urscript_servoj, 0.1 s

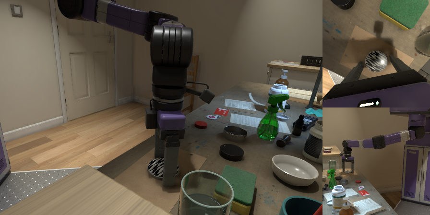R joints 32 79 93 71 100 84 76, 566 -566 14, 0 0 -100, 0 -100 0, 92. Torso joints 328. Camera 472 -941 292, 20 92 -33, 98 -19 6
servoj([0.5586, 1.3712, 1.6184, 1.2336, 1.7488, 1.4623, 1.3321])
rq_move(42)
set_torso([0.328])

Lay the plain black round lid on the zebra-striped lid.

servoj([0.5525, 1.3988, 1.6043, 1.2498, 1.7285, 1.4864, 1.3270])
